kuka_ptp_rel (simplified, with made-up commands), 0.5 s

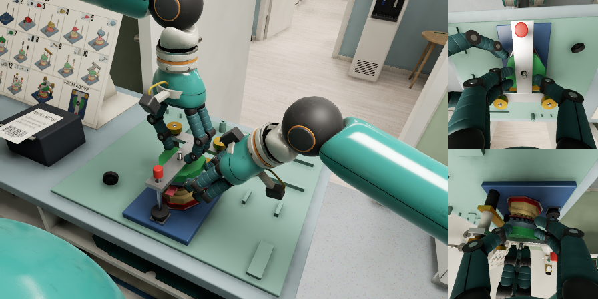R joints 100 79 -46 133 106 -59 -99, 400 -47 97, 13 66 -74, -99 5 -14, 35, tips 0 -27 145, 12 26 147, -12 25 147. L joints 158 50 -99 103 -49 79 162, 408 4 135, 0 -3 -100, 9 100 -3, 33, tips 0 26 145, 12 -24 146, -12 -24 146. Torso joints 371. Base. Camera 24 -224 467, 75 29 -60, 41 -91 8

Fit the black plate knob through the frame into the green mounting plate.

R: GRIP(34.9)
L: PTP_REL {A1 -0.43, A2 -0.03, A3 0.28, A4 -0.48, A5 0.25, A6 0.42, A7 -1.17}
L: GRIP(19.2)
L: SET_thumb({thumb_x 0.0, thumb_y -7.5, thumb_z 0.0})
L: SET_index({index_x 0.0, index_y 6.0, index_z -0.3})
L: SET_middle({middle_x 0.0, middle_y 8.1, middle_z 0.0})
